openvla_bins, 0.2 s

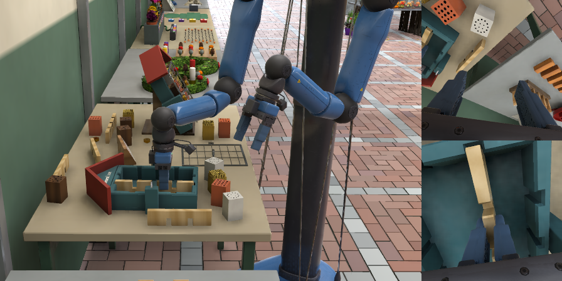R -150 142 1665, -2 93 36, 1 36 -93, 13. L 105 1 1470, -38 92 12, 54 33 -78, 72. Base. Camera 797, 2 -93 -36

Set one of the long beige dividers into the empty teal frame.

128 133 130 128 128 128 0 128 128 128 128 128 128 196 128 128 128
